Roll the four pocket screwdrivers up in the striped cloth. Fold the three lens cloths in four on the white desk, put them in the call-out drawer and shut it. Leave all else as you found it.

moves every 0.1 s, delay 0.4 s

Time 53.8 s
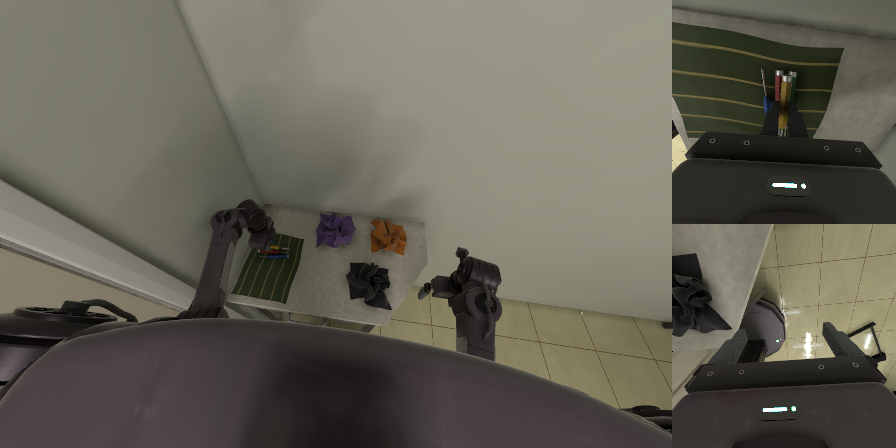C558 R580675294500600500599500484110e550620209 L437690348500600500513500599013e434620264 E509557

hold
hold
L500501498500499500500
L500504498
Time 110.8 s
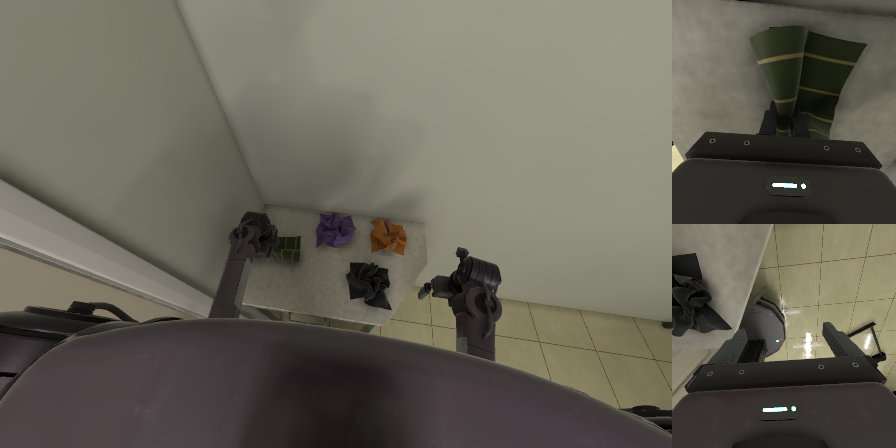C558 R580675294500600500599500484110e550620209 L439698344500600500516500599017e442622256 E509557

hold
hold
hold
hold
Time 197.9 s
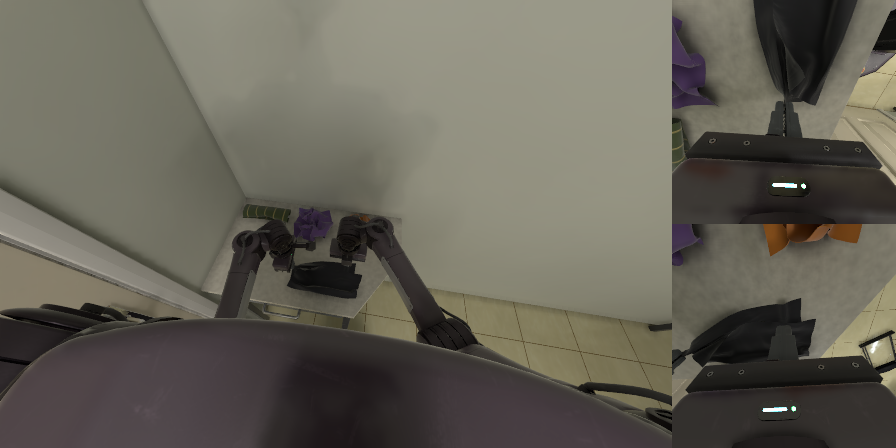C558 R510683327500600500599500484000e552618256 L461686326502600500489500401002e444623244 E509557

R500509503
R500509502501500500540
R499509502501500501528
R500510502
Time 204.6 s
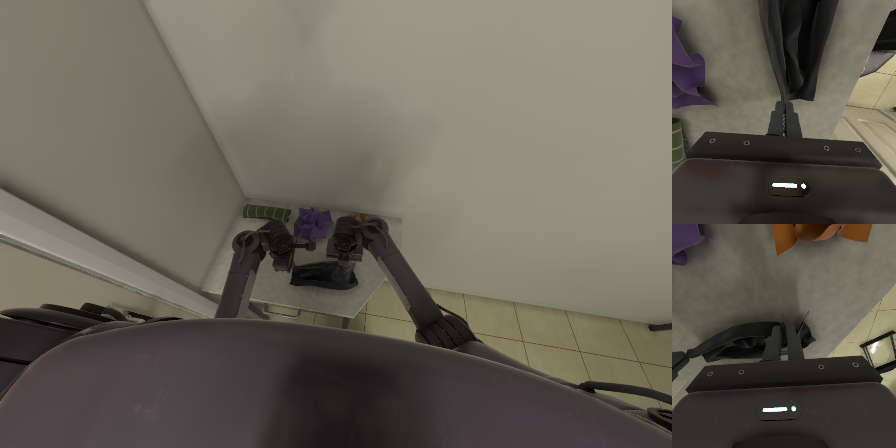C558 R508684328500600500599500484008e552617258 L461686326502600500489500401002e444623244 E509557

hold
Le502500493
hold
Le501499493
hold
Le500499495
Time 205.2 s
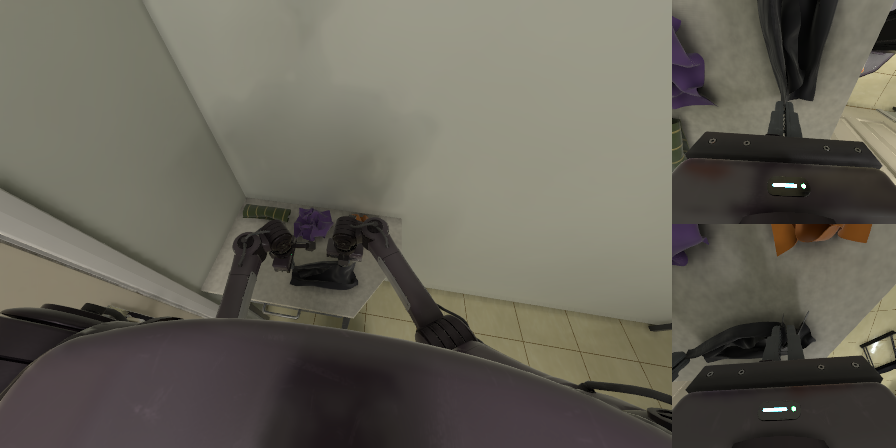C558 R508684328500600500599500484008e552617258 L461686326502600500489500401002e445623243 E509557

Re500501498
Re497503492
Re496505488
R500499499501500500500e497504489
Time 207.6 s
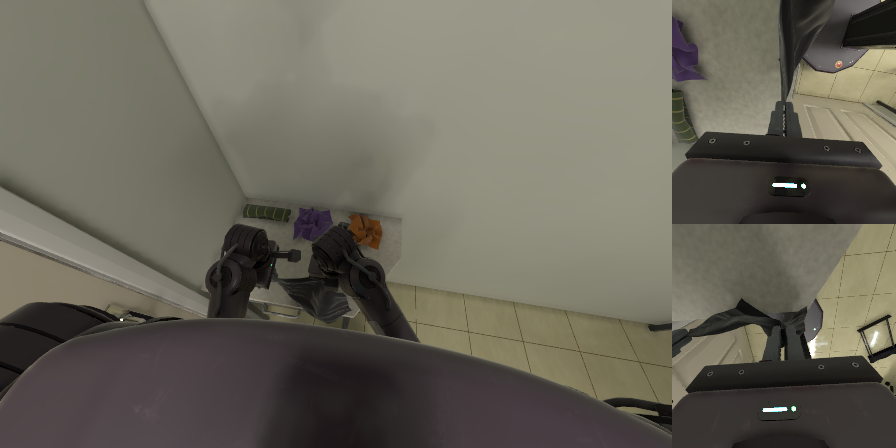C558 R499647297500600501599500484008e551623229 L456653304502600500489501401002e451616215 E509557

hold
hold
hold
hold
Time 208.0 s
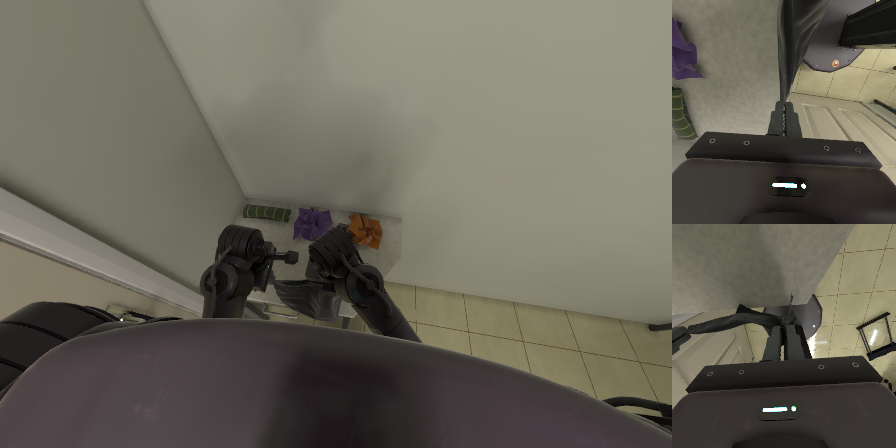C558 R499644294500600500599500484008e553623230 L456650302502600500489500401002e450616214 E509557

hold
hold
hold
hold
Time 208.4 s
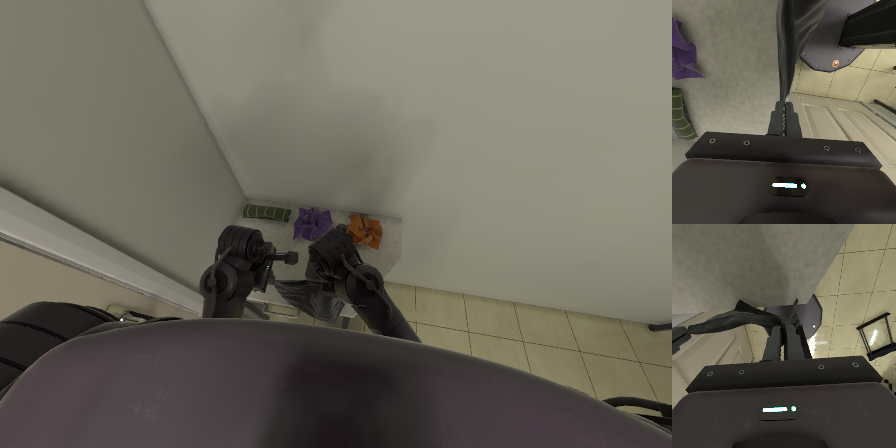C558 R499644294500600500599500484008e553623231 L456650302502600500489500401002e450616214 E509557

hold
hold
hold
hold
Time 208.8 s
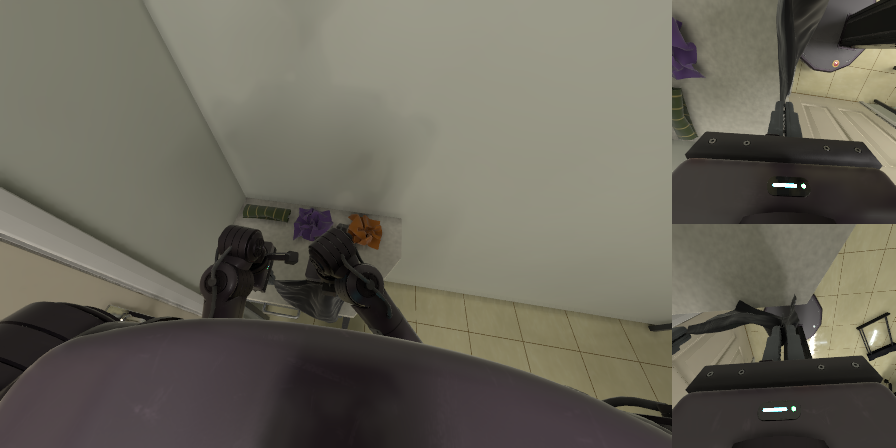C558 R499644294500600500599500484008e553623230 L456651302502600500489500401002e450616214 E509557

hold
hold
hold
hold
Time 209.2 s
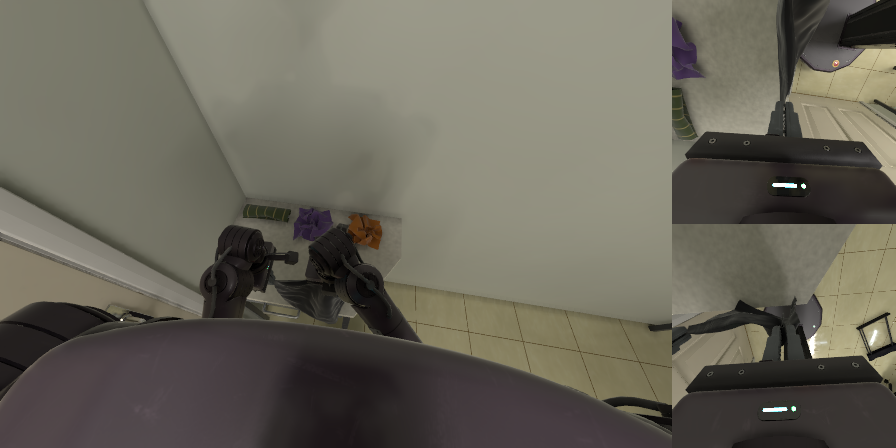C558 R499644294500600500599500484008e553623230 L456651302502600500489500401002e450616214 E509557

hold
hold
hold
R501499499 L501499499
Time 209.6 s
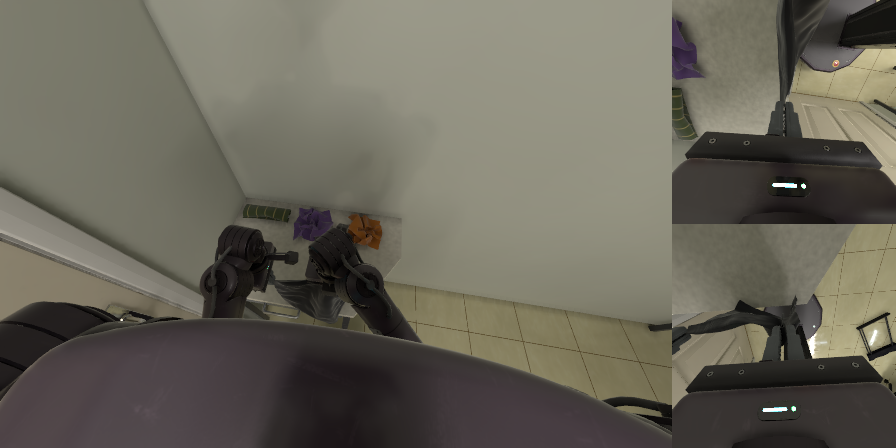C558 R499644294500600500599500484008e553623230 L456651302502600500489500401002e450616214 E509557

R501494499e500495500 L501494499e499495501
R501486499e500487500 L500486499e499487501
R500481499e500481500 L500481498e500481501
R500481498e500480500 L501481498e500481501
R500486498e500485500 L501486499e500486501
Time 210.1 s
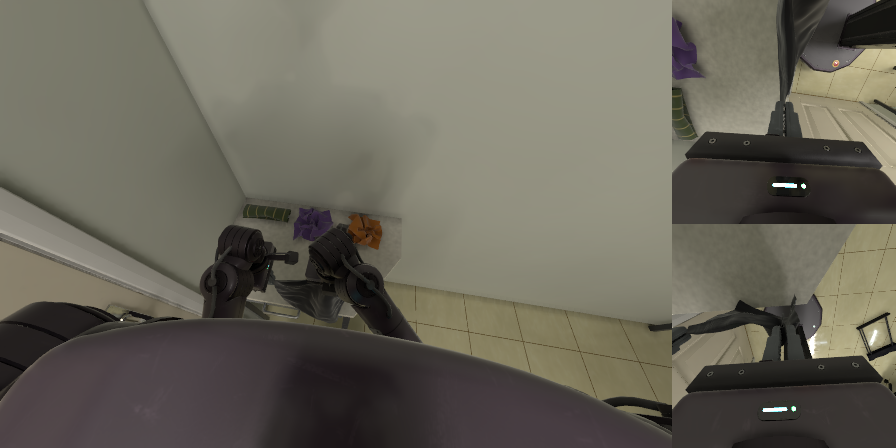C558 R499644295500600500599500484008e553623230 L456650302502600500489500401002e450616214 E509557

R501494499e500493500 Le500494501
L500498499
hold
hold
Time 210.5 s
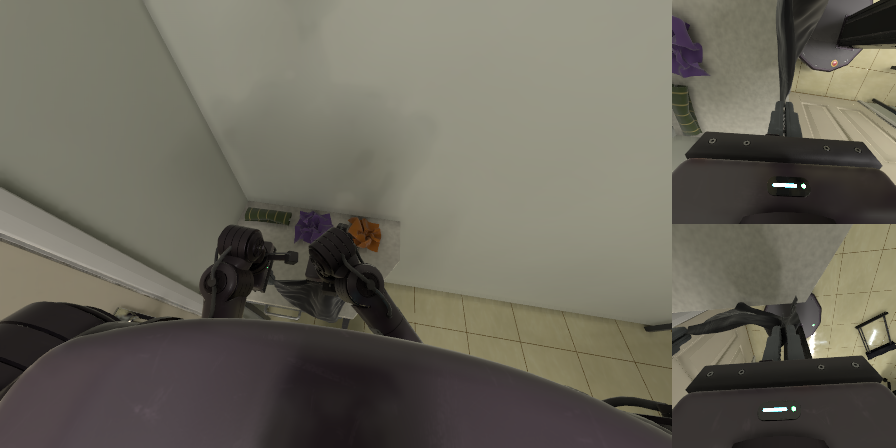C558 R499644294500600500599500484008e553623231 L456650301502600500489500401002e450616214 E509557

hold
hold
hold
hold
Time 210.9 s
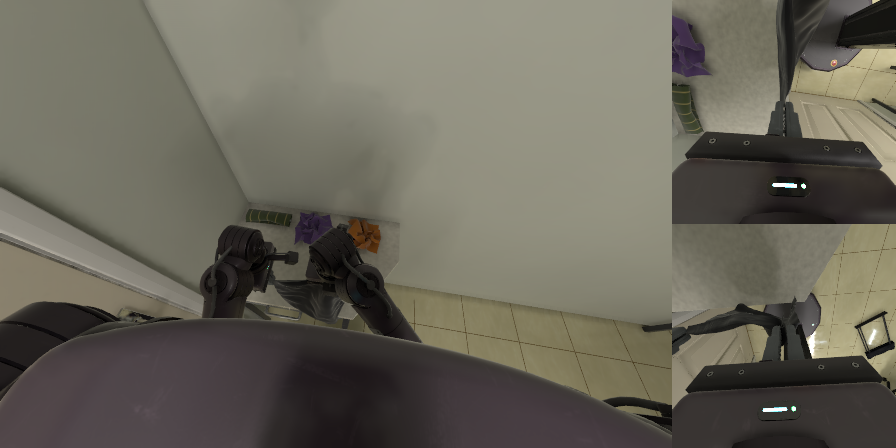C558 R499644294500600500599500484008e553623230 L456651302502600500489500401002e450616214 E509557

hold
hold
hold
hold
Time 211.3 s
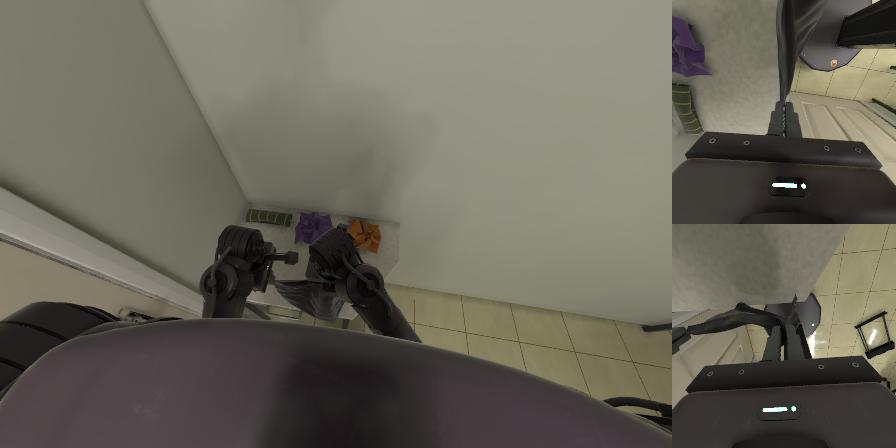C558 R499644294500600500599500484008e553623230 L456650301502600500489500401002e450616214 E509557

hold
hold
hold
R497501489 L497501490
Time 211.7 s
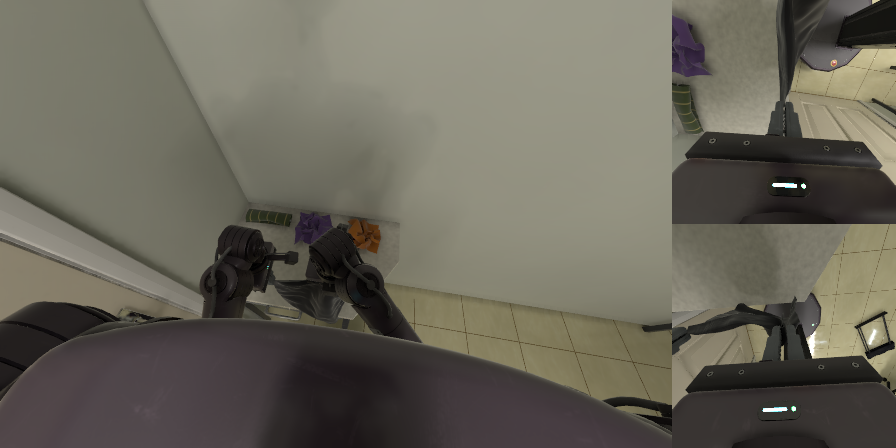C558 R499644294500600500599500484008e553623230 L456650301502600500489500401002e450616214 E509557

R493502479 L494502480
R493502475 L492502475e495486475
R493501476 L492501475e490485475
R492502477 L492502476e493483476
R493505479 L493505479e499482478
R496518487 L496517487e500488486
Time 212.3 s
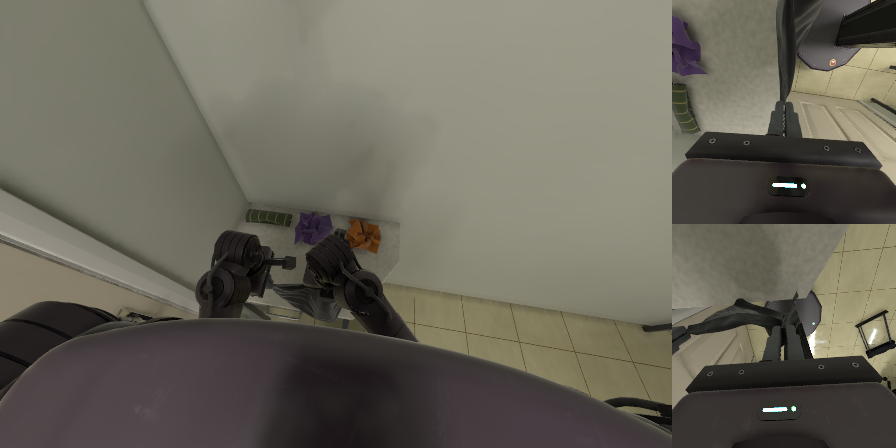C558 R497645290500600500599500484008e555623228 L454651297502600500489500401002e450613208 E509557

R499528495 L499527495e497495495
R501520499 L501521499e497499500
R501506500 Le499500501
hold
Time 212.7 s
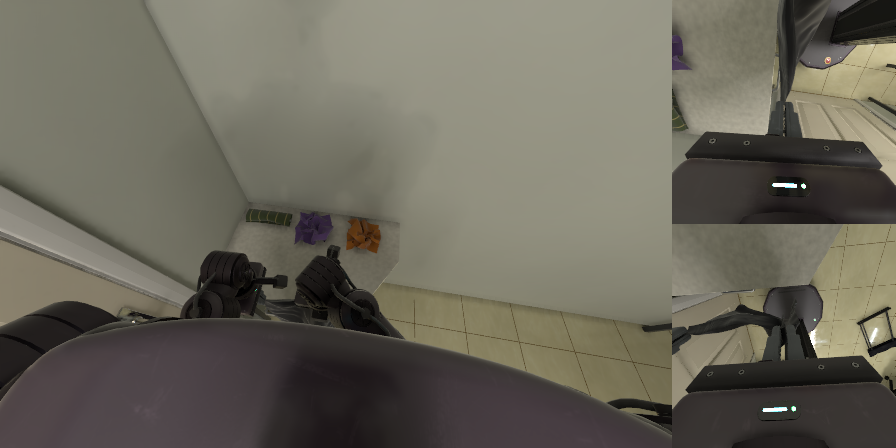C558 R494646281500600501599500484008e558623226 L451652288502600500489500401002e448605198 E509557

hold
hold
hold
hold
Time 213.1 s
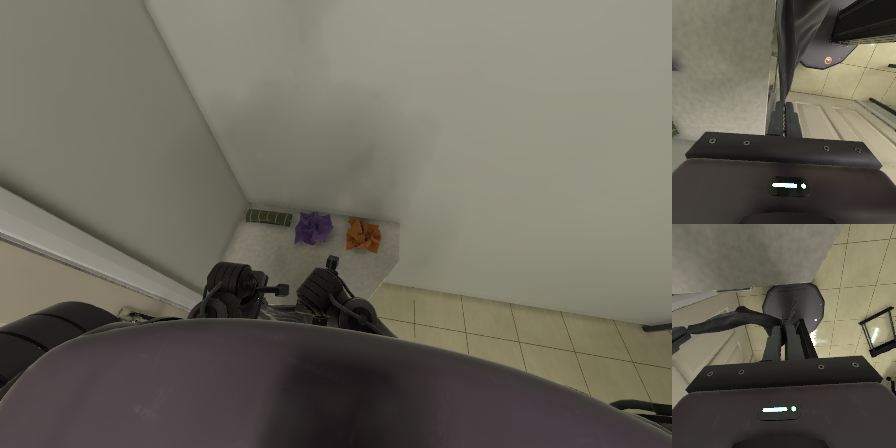C558 R493654280500600500599500484008e561623224 L450661287502600500489500401002e447604197 E509557

hold
hold
hold
hold
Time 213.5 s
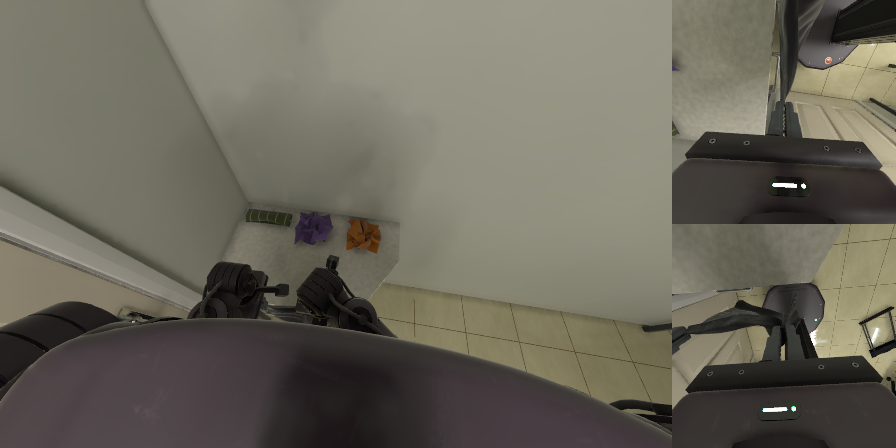C558 R493654280500600500599500484008e561623224 L450660287502600500489500401002e447604197 E509557

hold
hold
hold
hold
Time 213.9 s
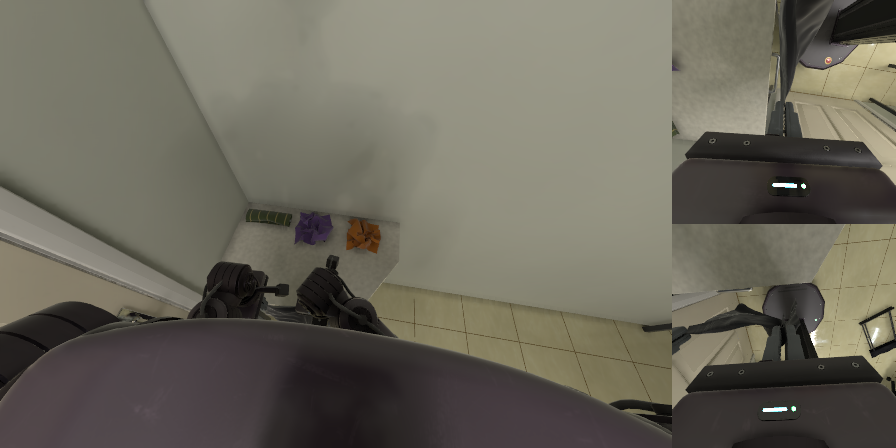C558 R493654280500600500599500484008e561623224 L450660287502600500489500401002e447604197 E509557

hold
hold
hold
hold
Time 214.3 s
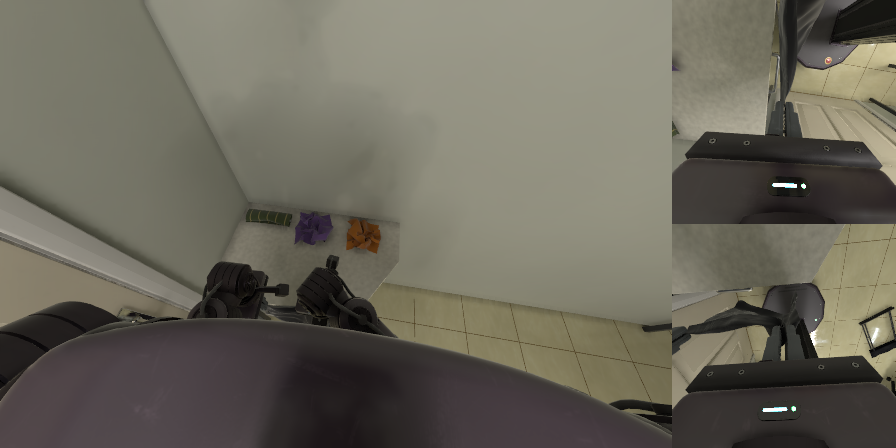C558 R493654280500600500599500484008e561623224 L450660287502600500489500401002e447604197 E509557

hold
hold
hold
hold
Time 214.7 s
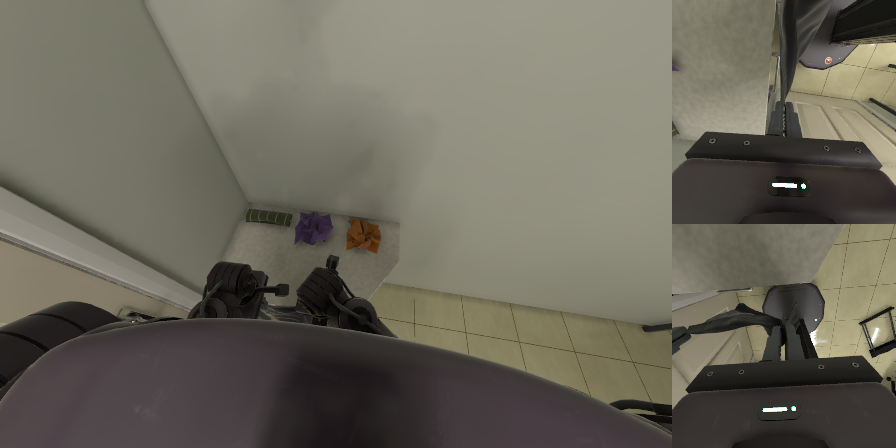C558 R493654280500600500599500484008e561623224 L450660287502600500489500401002e447604197 E509557

hold
hold
hold
hold
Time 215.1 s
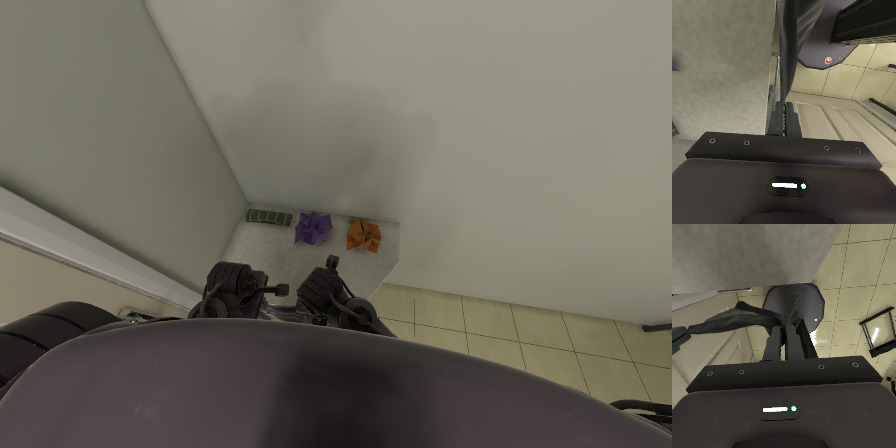C558 R493654280500600500599500484008e561623224 L450660287502600500489500401002e447604197 E509557

hold
hold
hold
R500503499 L500503499
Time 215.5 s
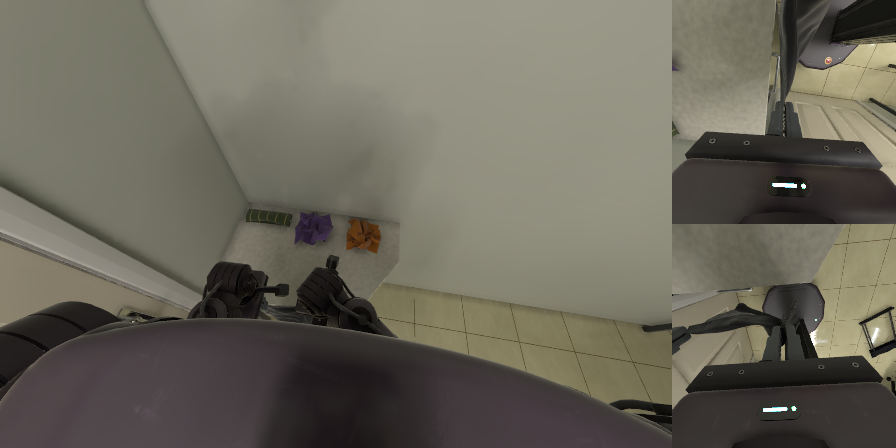C558 R493654280500600500599500484008e561623224 L450660287502600500489500401002e447604197 E509557

R500510499e500509500 L500510499e500509500
R501518499e500518500 L500517499e499518500
R501524499e500522499 L501523499e499522500
R500524499e501521499 L501524499e499521501
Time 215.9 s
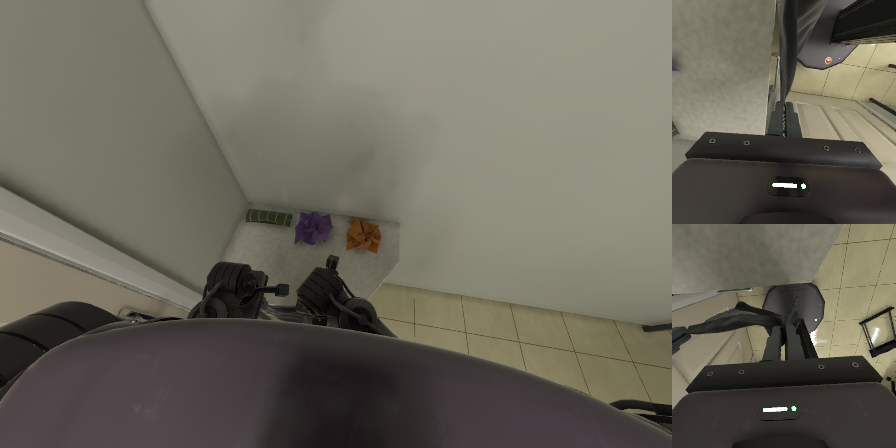C558 R493654280500600500599500484008e561623224 L450660287502600500489500401002e447604197 E509557

R500521499e500520500 L500521499e500521501
R501519499e500520500 L500519499e500521500
R501517499e499521500 L500517499e501521500
R501510499e498517501 L501510499e501517500
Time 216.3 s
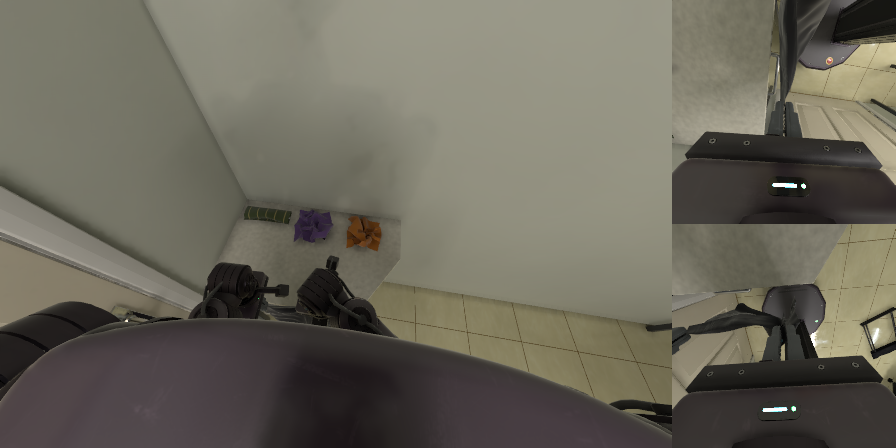C558 R493656280500600500599500484008e561623224 L450662287502600500489500401002e446604197 E509557

Re499508501 Le501508500
R500499499
hold
hold
